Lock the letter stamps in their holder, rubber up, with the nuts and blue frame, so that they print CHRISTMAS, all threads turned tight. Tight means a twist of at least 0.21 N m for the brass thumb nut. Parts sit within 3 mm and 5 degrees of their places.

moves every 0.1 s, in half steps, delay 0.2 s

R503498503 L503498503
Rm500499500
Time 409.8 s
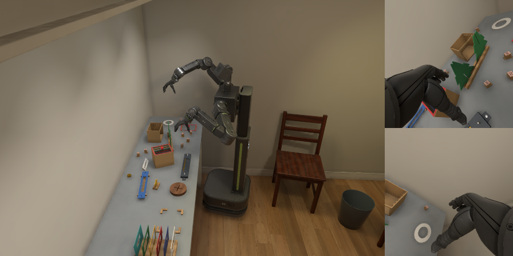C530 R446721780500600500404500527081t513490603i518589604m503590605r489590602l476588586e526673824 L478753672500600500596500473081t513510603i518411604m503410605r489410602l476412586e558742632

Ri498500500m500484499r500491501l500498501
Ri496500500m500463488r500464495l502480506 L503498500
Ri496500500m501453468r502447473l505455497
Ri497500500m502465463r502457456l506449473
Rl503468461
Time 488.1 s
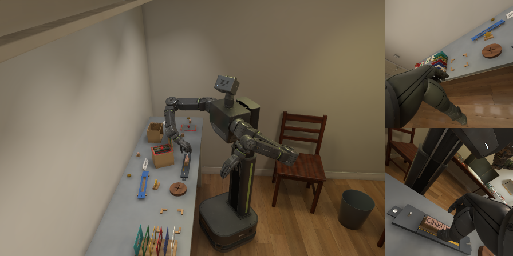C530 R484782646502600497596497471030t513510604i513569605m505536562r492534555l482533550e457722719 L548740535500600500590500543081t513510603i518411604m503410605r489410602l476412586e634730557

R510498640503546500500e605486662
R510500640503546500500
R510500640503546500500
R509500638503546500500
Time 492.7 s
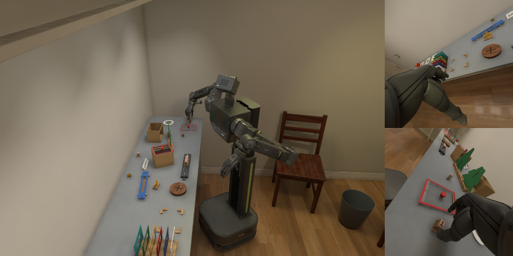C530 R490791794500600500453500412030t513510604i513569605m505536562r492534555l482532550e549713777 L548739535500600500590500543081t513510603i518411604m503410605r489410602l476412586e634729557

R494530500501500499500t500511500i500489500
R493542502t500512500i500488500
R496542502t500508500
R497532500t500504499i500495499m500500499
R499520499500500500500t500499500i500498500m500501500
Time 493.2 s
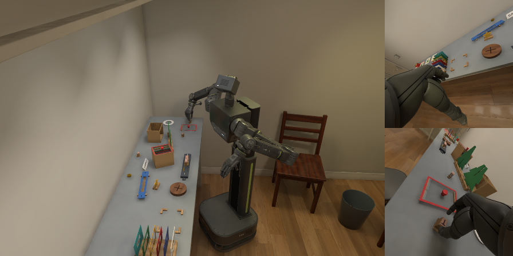C530 R489795795500600500453500412017t513519605i513560605m505536562r492534555l482532550e547715778 L548739535500600500590500543081t513510603i518411604m503410605r489410602l476412586e634729557

Rt500499500
Rt501506499i501493499m500500499r500500499
Rt500501500i500498500m500499500r499500500
Rt500502500i500498500
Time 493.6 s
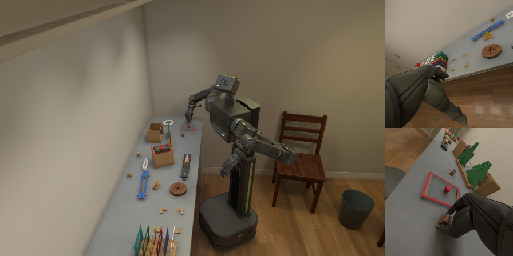C530 R489800795500600500453500412012t513521604i513556605m505537562r492534555l482532550e546718778 L548739535500600500590500543081t513510603i518411604m503410605r489410602l476412586e634729557

Rt500508498i501492497m500500499r500500499l500501499
Rt501515496i502485495m500500497r500500497l501500498
R500488500t501513496i502487496l501500498
R500468500500498500500t501513496m500500497l501500498
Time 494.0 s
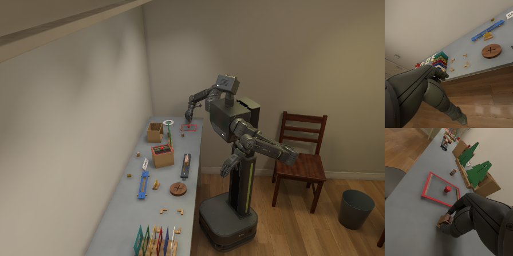C530 R489800795500600500453500412009t513523604i513553605m505536562r491534555l482533549e546718778 L548739535500600500590500543081t513510603i518411604m503410605r489410602l476412586e634729557

R500440492500492500500t501512497i502489497m500500497r500500498l500500498e507460498
R500412480500482500500t501510498i501490497r500500498l500500498
R498400453500470500500t501509498i501491497m500500497r500500498l500500498
R495408421500462500500t501507498i501493498r500500498
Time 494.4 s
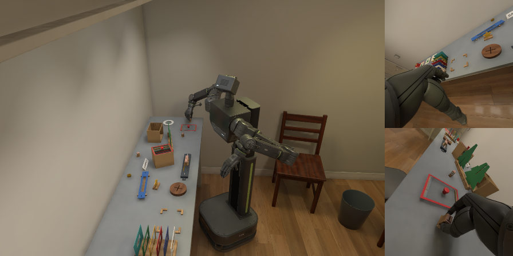C530 R489797795500600500453500412007t513525604i513552605m505536558r492534552l483533547e547715778 L548739535500600500590500543081t513510603i518411604m503410605r489410602l476412586e634729557

R496430391499456499500t501505499i501496499m500500498r500501498l500501498
R494456370499454499500t500503499i500497499m500501499r500501499l500501499
R494478362497454500500i500498499m500501501r500501500l500501500
R494490356497454500500t500502499m500500502r500500501l500500502e490476499
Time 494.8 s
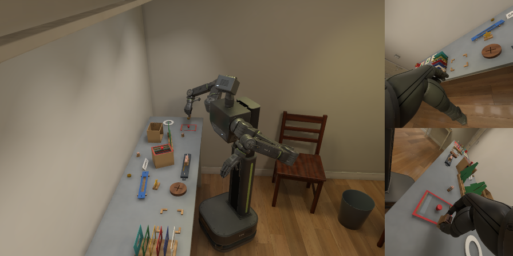C530 R488782786500600501468501405008t513524604i513552605m505536555r492534550l482533545e550705776 L548739535500600500590500543081t513510603i518411604m503410605r489410602l476412586e634730557

R494496353497452500500t500504499i500496499r500500502
R494500353497452500500t500508498i501492498r500500501
R494500353497452500500t501511498i502489497m500501499r500501499l500501499
R494500353497454500500t501511497m500500498
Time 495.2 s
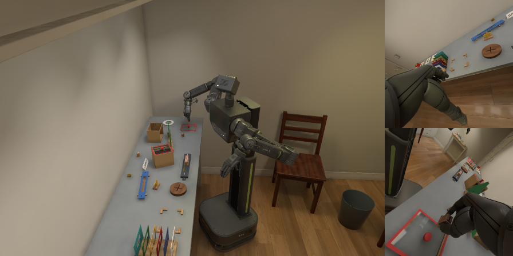C530 R487778761500600501498501400009t513524604i513553605m506537556r492534550l482534546e549701776 L548739535500600500590500543081t513510603i518411604m503410605r489410602l476412586e634729557

R494500353497454500500m500500498r500500498l501501498
R497500353497454500500t501509498i501491498m500500498r500501498l500501498
R497500353497452500500t501507499i501492498
R495500354497452500500t501506499i501493498m500501499l500500499
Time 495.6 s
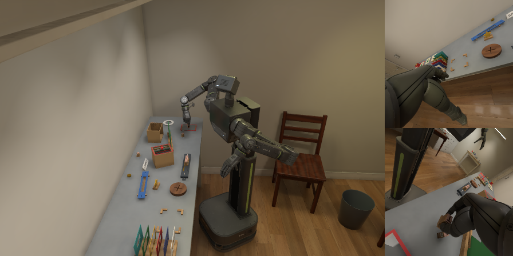C530 R486778737500600501524501403007t513525604i513553605m506537555r492535549l482535545e540700777 L548739535500600500590500543081t513510603i518411604m503410605r489410602l476412586e634729557

R495500354497454500500t501505499i501495498
R494500353497454500500t500504499i500496499m500500502r500499501l501499501
R495500352497454500500t500503499i500497499m500499503r500499502l501499502
R495500352499454501500t500502499i500498499m500499504r500499503l500499503
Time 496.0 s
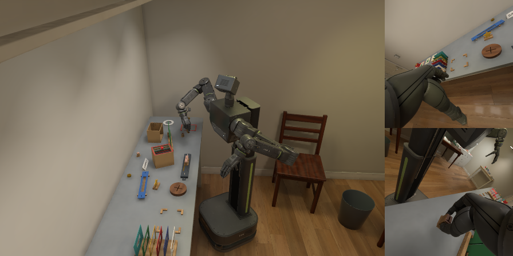C530 R486778713501600500550500413009t513524604i513553605m506538553r492536548l482535543e521705778 L548739535500600500590500543081t513510603i518411604m503410605r489410602l476412586e634729557

R495498352499454501500t500501500r500499503l500499503
R497498353496454502500t500503499i500496499m500500503
R497498353496454502500t501508498i501492498m500500501e350566373
R497498353497454500500t501512497i502489497m500500498r500501498l500501499
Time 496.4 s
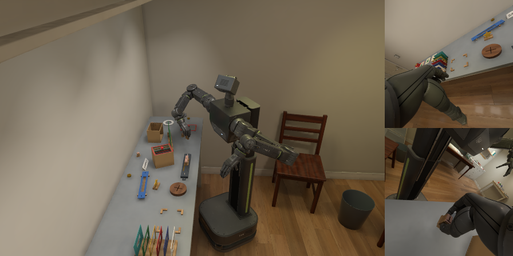C530 R485778689501600501571500429009t513523604i513553605m506537557r492535551l482534546e493717769 L548739535500600500590500543081t513510603i518411604m503410605r489410602l476412586e634729557

R497498353499452501500r500500498l500501498
R497498353499452501500r500500498e392520330
R498500354497454500500t501509497i501491497m500500498r500500498l500501498e408490321
R497502356497454500500t501508498i501492498m500500498e427470316
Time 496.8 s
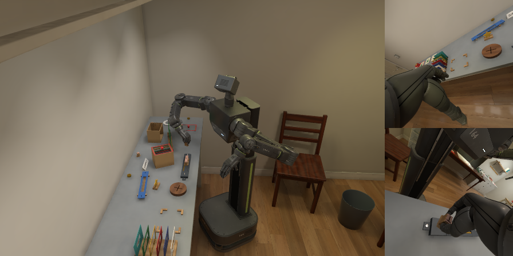C530 R484778668501600500585499448008t513524604i513552605m506537557r492535550l482534546e470728747 L548739535500600500590500543081t513510603i518411604m503410605r489410602l476412586e634729557

R497512364499456501500t501507498i501493498l500501498e446458319
R497526376499458501500m500501499r499501499e468466328
R498540404497466503500e486478362
R499548441497476503500l501499500e497496408
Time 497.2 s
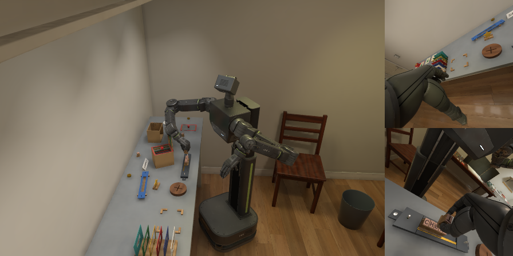C530 R484779641502600499597498475008t513524604i513553605m506537554r492535548l482535544e457726717 L548740535500600500590500543081t513510603i518411604m503410605r489410602l476412586e634729558

R499544475t500506498e502510452
hold
R500512500499498501500
Rt501508498
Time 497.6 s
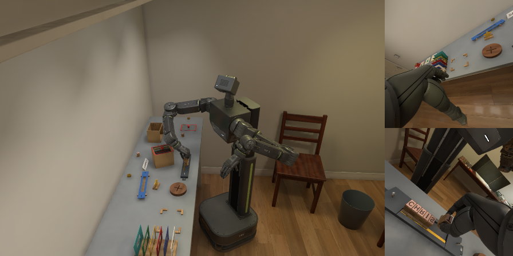C530 R483786628501600499600499491008t513524604i513553605m506538553r491536548l482535543e455724699 L548740535500600500590500543081t513510603i518411604m503410605r489410602l476412586e634729558

Rt501510498i501491498
Ri501490497
Rm500500499l500501500
R500498503t501508498i501492497r500501499
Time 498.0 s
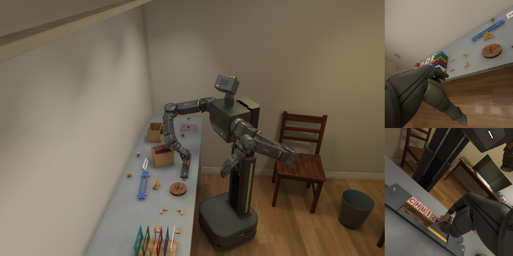C530 R483788628501600499600499492008t513524604i513553605m506538553r491536548l482535543e455725698 L548740535500600500590500543081t513510603i518411604m503410605r489410602l476412586e634729558

R500498506t501506498i501494498
R500496506t501505499i501495499m500500501r500500501l500499501
Rm500500502
Rt500508498i501492498
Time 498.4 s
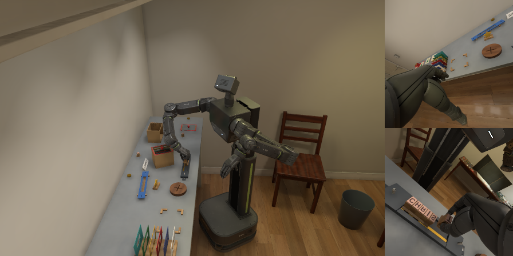C530 R483788628501600499600499492008t513524604i513553605m506537553r491536547l482535543e455725698 L548740535500600500590500543081t513510603i518411604m503410605r489410602l476412586e634729558

Ri501493498
Rt500506499
Ri501494499
R502502504t501505499i501495499m500500501r500500501l501500501
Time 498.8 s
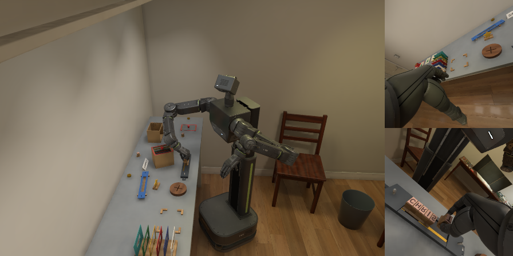C530 R483787628501600499600499492008t513524604i513553605m506537554r491536548l482534544e455724698 L548740535500600500590500543081t513510603i518411604m503410605r489410602l476412586e634729558

R502510504501502499500t500504499i500496499r500499501
R502520504501502496500t500503499i500497499m500499502r500499502l501500502
R502534504t500502499m500499503r500499502l500499502
R502544504t500502500i500498500r500499502l500499502
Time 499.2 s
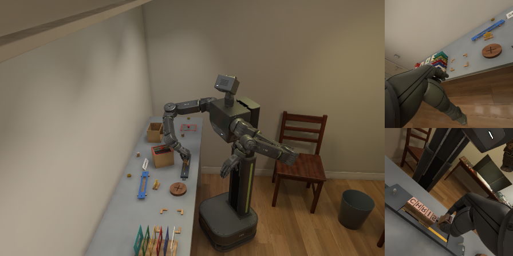C530 R483787628501600499600499492009t513524604i513553606m506537555r491536549l482534544e455725698 L548740535500600500590500543081t513510603i518411604m503410605r489410602l476412586e634729558

R502542504m499500503r500500502
R502532504t501503500i501497499
Rr500500501
R503508503t500502499i500498499l501500501
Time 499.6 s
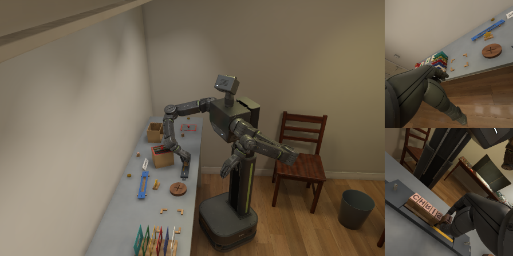C530 R483794628503600500600497491009t513523605i513554606m506536558r491534552l482533547e456729698 L548740535500600500590500543081t513510603i518411604m503410605r489410602l476412586e634729558

R504506504
R504506504m500500501r500500501
R502506504t500504499i500495499
Rt501507499i501492498m500500499r500500499l500500499
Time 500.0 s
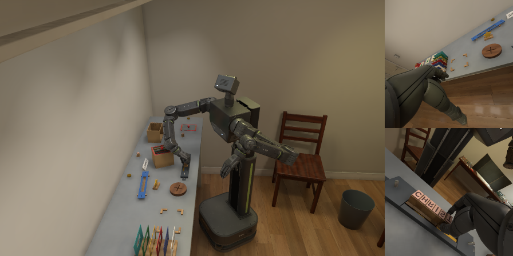C530 R484797629503600500600497491009t513524604i513553605m505536559r491534553l482533548e456730698 L548740535500600500590500543081t513510603i518411604m503410605r489410602l476412586e634729558

Rt501508499i501491498m500500497r500500498l500500498
Rt501507499
Rt501505499i501493498m500500497r500500498l500500498
Rt501503499i501495498r500501498l500501499
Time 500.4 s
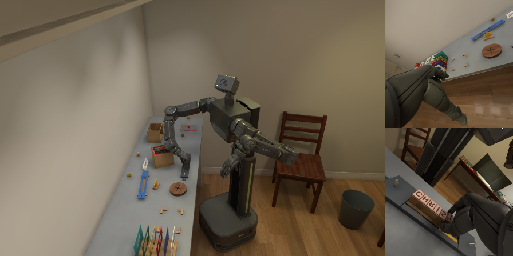C530 R484797629503600500600497491008t513525604i513553605m505536559r492534553l482533547e456731698 L548740535500600500590500543081t513510603i518411604m503410605r489410602l476412586e634729558

R500498503t500502500i500496499m500501500r500501499
R500492503t500501500i500497500m500500502r500500501l500500501
R500486503t501503499i501495499
R501482501i501496499e497486497
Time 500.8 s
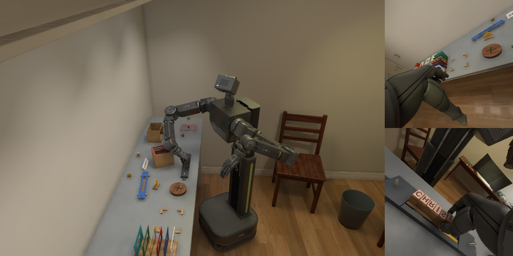C530 R484797629503600500600497491008t513524604i513553605m505537556r492535550l482534545e456731698 L548740535500600500590500543081t513510603i518411604m503410605r489410602l476412586e634729558

R501484501t500503499i500497499m500500501r500500501l501500501
Rt500502500i500498500m500500501
Ri500497499r500500501
Rt500503499l500500501
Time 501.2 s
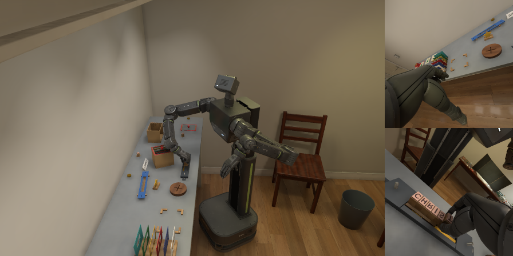C530 R484795629503600500600497491009t513523604i513553605m505536558r492535551l482533546e456729698 L548740535500600500590500543081t513510603i518411604m503410605r489410602l476412586e634729558

Rt500503499i500498499m500500501
hold
R500498503501500499500t500505499i501496499
R503498500500498489500t500507498i501493498m500500499r500500499l500500499
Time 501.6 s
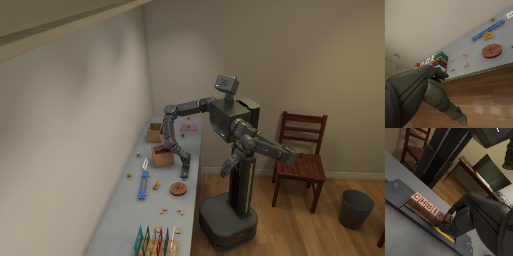C530 R484794629503600500600497491009t513523604i513553605m505536559r492535552l482533548e456729698 L548740535500600500590500543081t513510603i518411604m503410605r489410602l476412586e634729558

R503498497497498477500t500508498i501492498m500500498r500500498l500500498
R503506497498498479500m500500497
R501512501i501492498r500500498l501501498
R501516501500498494500m500500498r500500498
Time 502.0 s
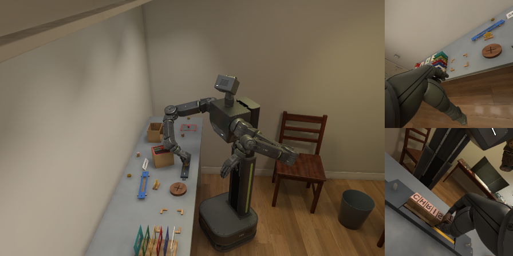C530 R484794628508600500599492492008t513524604i513553605m505536558r492535552l482533547e456730698 L548740535500600500590500543081t513510603i518411604m503410605r489410602l476412586e634729558

R503516503t501507499i501493498m500501498r500501498
R503512503t501506499i501494498l500500499
R504508504
R504508504t501505499i501496499m500500501
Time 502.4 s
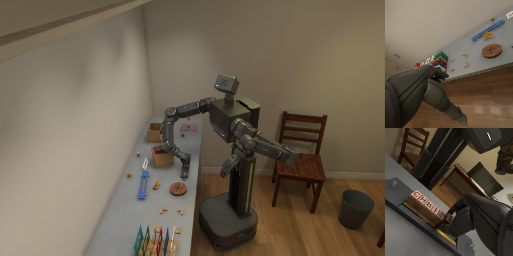C530 R484797628514599499599486493008t513524604i513552605m505537556r492535549l482534545e457733697 L548740535500600500590500543081t513510603i518411604m503410605r489410602l476412586e634729558

R502508504t500505499i500497500r500500501l500500501
hold
Ri500495499m500500501
Rt500504499i501496499r500499501l500500501
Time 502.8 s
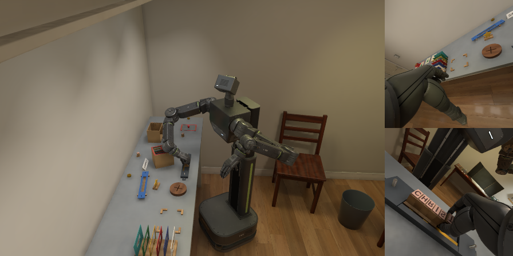C530 R485798628514599499599486493009t513523605i513553605m505537556r492535549l482534544e457734697 L548740535500600500590500543081t513510603i518411604m503410605r489410602l476412586e634729558

Rt500503499i500497499m500500502r500499502
Rt500502499i500498499l500499502
Rt500502500m500500503r500500502
R502500504t500505499i501496499m500500502
R502494504t500509498i501492498m500500499r500500499l501500500
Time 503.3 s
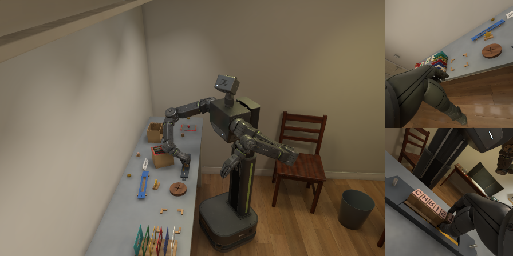C530 R484798628514599499599486493009t513523604i513553605m505537557r492534551l482534546e457734697 L548740535500600500590500543081t513510603i518411604m503410605r489410602l476412586e634729558

R500488503t501511497i502490497m500500497r500500498l501501498
R501484501
R501484501t501508498i501491498m500500497r500500498
Ri501492498r500500498l500500498
